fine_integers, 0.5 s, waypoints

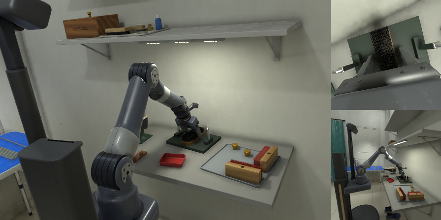R 681 -85 47, 41 -14 -90, -31 -95 1, 75. Base. Camera -600 -501 697, 86 37 -35, 36 -93 -11
68138,-8510,4693,29516,-4609,6749,7501,0,0,0

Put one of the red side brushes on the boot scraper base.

65905,-9716,11171,29489,-4626,6722,7501,65,48,-5
